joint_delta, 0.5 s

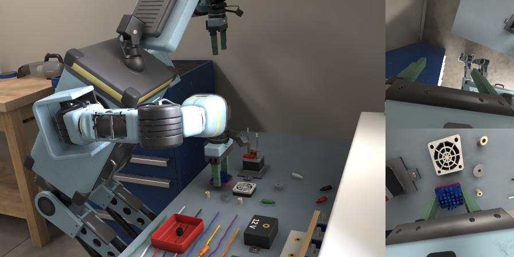R joints 134 26 -103 115 -86 78 94, 432 -70 32, 0 0 -100, -10 -99 0, 55. L joints 58 125 10 113 -45 105 -155, 309 417 342, 0 0 -100, 0 -100 0, 110. Torso joints 283. Base. Camera 783 -1174 599, -34 88 -33, 94 33 -9

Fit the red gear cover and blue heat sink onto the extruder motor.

R599471579433637584461494 L501502502497502502499500 T498 B500500500
